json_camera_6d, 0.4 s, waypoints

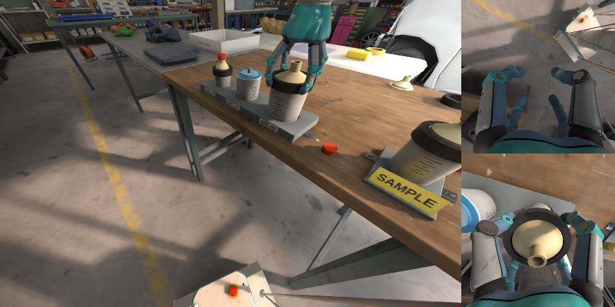R 143 -172 356, 0 69 73, 19 71 -68, 91, tips 0 -53 124, 51 0 123, 0 51 123, -53 0 123. L -453 -7 49, 0 69 72, 93 -26 25, 58, tips 0 35 123, 35 0 123, 0 -36 123, -36 0 123. Base. Head -21 46. Camera 249, 0 -69 -72
{"right": {"position": [0.143, -0.172, 0.356], "rotation": [0.983, -0.135, 0.127, 0.186, 0.713, -0.676], "gripper": 0.091, "thumb": [0.000, -0.053, 0.124], "index": [0.051, 0.000, 0.123], "middle": [0.000, 0.051, 0.123], "ring": [-0.053, 0.000, 0.123]}, "left": {"position": [-0.453, -0.007, 0.049], "rotation": [-0.358, -0.672, 0.649, 0.934, -0.260, 0.246], "gripper": 0.058, "thumb": [0.000, 0.035, 0.123], "index": [0.035, 0.000, 0.123], "middle": [0.000, -0.036, 0.123], "ring": [-0.036, 0.000, 0.123]}, "base": [0.000, 0.000, 0.000], "head": [-0.367, 0.804]}

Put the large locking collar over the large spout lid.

{"right": {"position": [0.143, -0.168, 0.362], "rotation": [0.771, 0.462, -0.438, -0.637, 0.554, -0.536], "gripper": 0.077, "thumb": [0.000, -0.019, 0.118], "index": [-0.004, -0.002, 0.102], "middle": [0.000, -0.002, 0.102], "ring": [0.002, -0.002, 0.103]}, "left": {"position": [-0.454, -0.008, 0.050], "rotation": [-0.359, -0.671, 0.649, 0.933, -0.258, 0.249], "gripper": 0.057, "thumb": [0.000, 0.035, 0.124], "index": [0.035, 0.000, 0.123], "middle": [0.000, -0.035, 0.123], "ring": [-0.036, 0.000, 0.124]}, "base": [0.000, 0.000, 0.000], "head": [-0.367, 0.803]}
